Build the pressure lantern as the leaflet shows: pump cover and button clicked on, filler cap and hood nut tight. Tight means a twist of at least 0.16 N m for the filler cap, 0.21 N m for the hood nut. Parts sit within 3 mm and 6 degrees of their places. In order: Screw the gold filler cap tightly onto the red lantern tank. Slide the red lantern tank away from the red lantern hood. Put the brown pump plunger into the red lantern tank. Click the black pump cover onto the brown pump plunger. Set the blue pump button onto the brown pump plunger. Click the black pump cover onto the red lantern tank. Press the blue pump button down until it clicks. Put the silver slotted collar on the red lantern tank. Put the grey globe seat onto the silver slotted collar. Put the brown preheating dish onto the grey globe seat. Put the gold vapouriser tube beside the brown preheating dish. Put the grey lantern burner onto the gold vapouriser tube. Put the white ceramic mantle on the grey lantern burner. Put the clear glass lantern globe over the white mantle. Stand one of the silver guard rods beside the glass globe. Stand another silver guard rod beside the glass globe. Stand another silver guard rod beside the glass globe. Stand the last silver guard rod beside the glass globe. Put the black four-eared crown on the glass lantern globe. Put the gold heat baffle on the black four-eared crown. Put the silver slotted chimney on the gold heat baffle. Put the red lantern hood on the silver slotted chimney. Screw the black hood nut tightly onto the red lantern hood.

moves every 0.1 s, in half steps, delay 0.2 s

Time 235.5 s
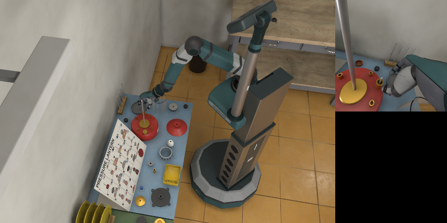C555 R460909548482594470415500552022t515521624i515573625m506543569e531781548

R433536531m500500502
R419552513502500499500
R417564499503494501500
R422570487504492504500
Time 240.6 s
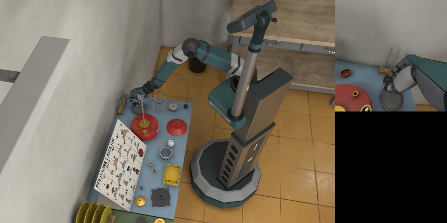C555 R446907554481594471415499553010t515530624i516565625m507544563e527787551

R548492456499492498500
R529502468
R512504483t501518494i503482494
R505502491499498498500t501511497i502489497
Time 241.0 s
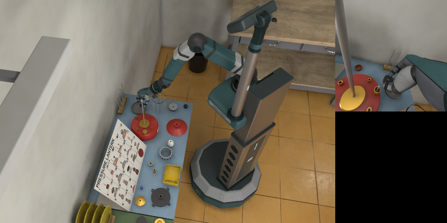C555 R458901546483594470413500549010t515530624i515565625m507545563e534775547

R501500497t501508498i502491498
hold
hold
hold
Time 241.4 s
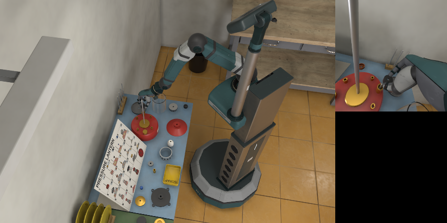C555 R459902544484594470413500548011t515529624i516566625m507545563e534775546

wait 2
R500506496
R499512489500498500500
R500514487501496502500
R500514487
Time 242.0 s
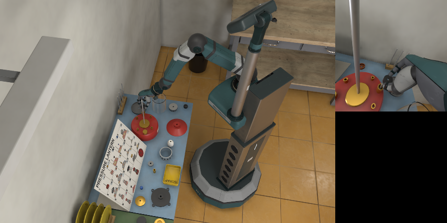C555 R459903544484594470412501548011t515529624i516566625m507545563e534775546

R500514491500498500500
R500512496
R500514500
R500516500
